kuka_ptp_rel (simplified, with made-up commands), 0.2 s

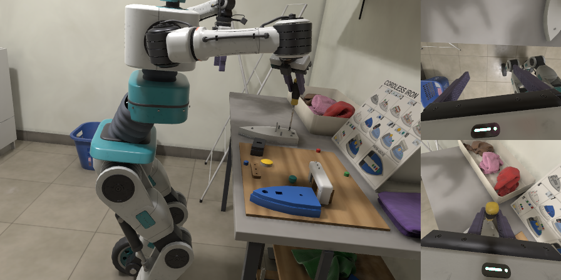R joints 101 26 -95 104 -108 54 -136, 541 48 196, 49 46 -74, 69 -73 0, 33. L joints 109 85 -83 128 -71 109 -133, 299 356 211, 0 0 -100, 0 -100 0, 128. Torso joints 301. Base. Camera 24 -1151 451, 17 92 -36, 99 -14 10

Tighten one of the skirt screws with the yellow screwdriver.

R: PTP_REL {A1 1.39, A2 -4.06, A3 -0.81, A4 1.41, A5 -6.64, A6 7.22, A7 16.28}
R: GRIP(22.6)
L: PTP_REL {A1 0.03, A2 0.06, A3 0.02, A4 0.05, A5 0.02, A6 0.01, A7 0.00}
